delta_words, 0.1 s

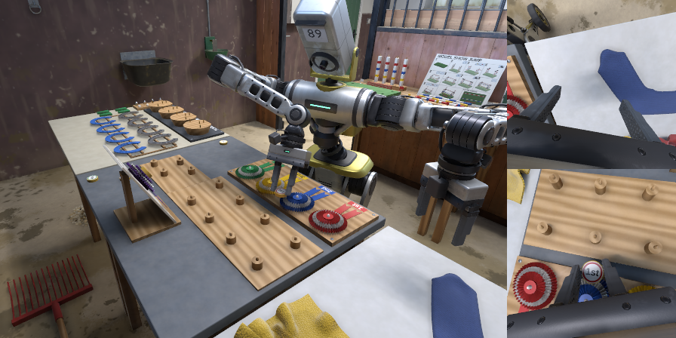R 78 452 762, -22 90 -38, -87 0 50, 35. L 394 406 541, 0 100 -1, 23 -1 -97, 95. Base. Camera 537, 0 45 89, 100 0 0

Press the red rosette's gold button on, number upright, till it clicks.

R right 58 near 29 cw 2 tipright 1 close 35 L right 0 tipaway 0 B500500500
